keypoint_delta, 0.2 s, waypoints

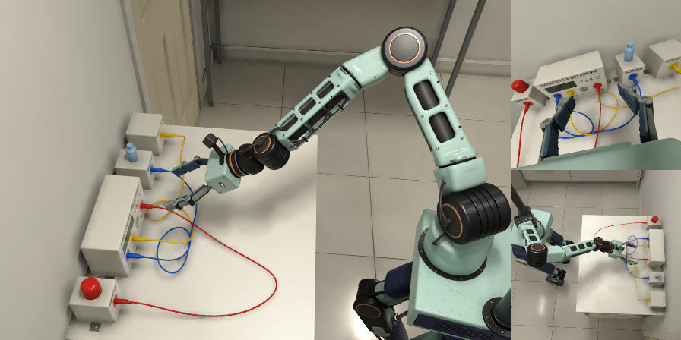R -189 1043 816, -82 57 7, 9 0 100, 97. Base. Camera 1184, 1 77 64, 100 -1 0

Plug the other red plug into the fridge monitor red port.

done
